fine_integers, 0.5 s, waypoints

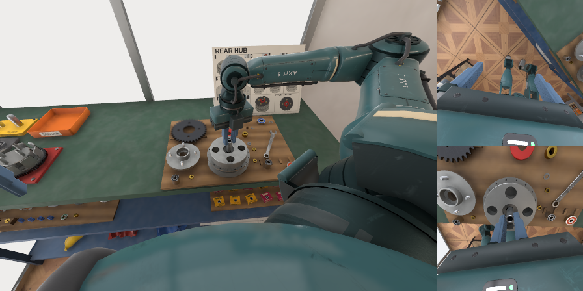R 362 -303 121, 0 0 -100, -29 -96 0, 17. L 377 177 261, 0 0 -100, 0 -100 0, 110. Base. Head -38 47. Camera 92 -49 484, 54 -42 -73, -61 -79 0
36219,-30272,12106,-31053,4601,-33,1658,37746,17679,26092,31414,27,-1,11000,0,0,0,-6620,8136

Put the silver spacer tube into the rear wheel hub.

36284,-30195,11089,-31054,4600,-36,46,37742,17676,26095,31414,26,2,11000,-22,1,0,-6593,8132
